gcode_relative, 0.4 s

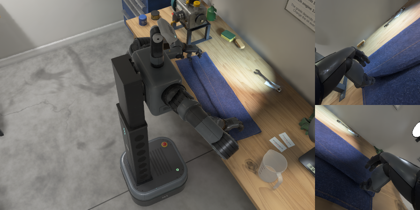R 411 -258 45, 27 -2 -96, 96 -5 27, 49, tips 17 14 124, 27 80 125, 6 79 125, -15 79 121. L 486 353 45, 25 0 -97, -97 5 -25, 48, tips 17 -14 123, 27 -80 125, 6 -79 125, -15 -74 121. Base. Camera -366 -997 1577, 23 56 -80, 92 -40 -2

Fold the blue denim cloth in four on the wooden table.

T1 G91 G1 X-4.5 Y0.2 Z3.9 A0.0 B0.0 C0.0 S51.2
T1 M100 (thumb) -0.6 1.1 -0.3
T2 G91 G1 X-7.7 Y0.6 Z4.7 A0.0 B0.0 C0.0 S50.0
T2 M100 (thumb) 0.4 -1.1 0.6
T2 M100 (index) 0.4 1.1 0.0
T2 M100 (middle) 0.0 1.1 0.5
T2 M100 (ring) -0.5 -3.7 -0.1
